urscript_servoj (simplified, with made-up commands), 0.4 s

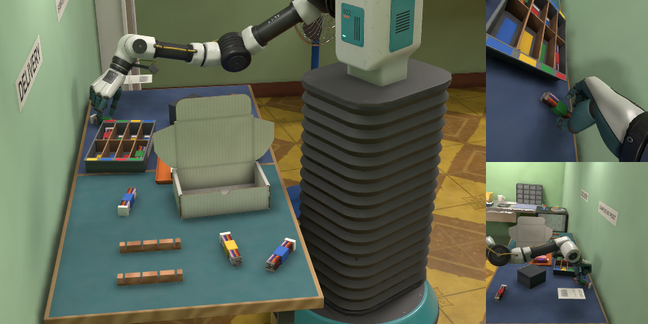R joints 41 36 63 46 -67 -49, 605 -514 34, 15 -22 -97, 89 45 3, 28, tips 15 16 124, 15 76 126, 6 43 74, -10 40 66, -21 39 59. Torso joints 299. Base. Camera 1439 1327 881, -53 -72 -46, -80 60 -1
servoj([0.7235, 0.6248, 1.1044, 0.7996, -1.1670, -0.8572])
rq_move(180)
set_thumb([0.015, 0.016, 0.124])
set_index([0.015, 0.076, 0.126])
set_middle([0.006, 0.043, 0.074])
set_ring([-0.010, 0.040, 0.066])
set_little([-0.021, 0.039, 0.059])
set_torso([0.299])
set_base([0.000, 0.000, 0.0000])

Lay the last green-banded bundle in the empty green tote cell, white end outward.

servoj([0.7183, 0.6124, 1.0707, 0.8000, -1.1329, -0.8823])
rq_move(205)
set_thumb([0.015, 0.021, 0.124])
set_index([0.015, 0.067, 0.126])
set_middle([0.007, 0.043, 0.074])
set_ring([-0.010, 0.041, 0.065])
